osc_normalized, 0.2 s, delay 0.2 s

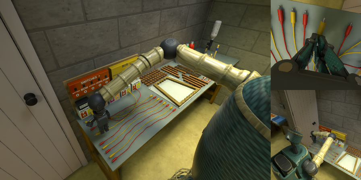R 603 316 62, 0 -2 -100, 100 -3 1, 5. Camera 99 458 762, 63 -46 -63, -59 -81 1

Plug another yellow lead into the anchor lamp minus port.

[0.084, -0.093, 0.199, 0.005, -0.008, -0.433, 1.00]
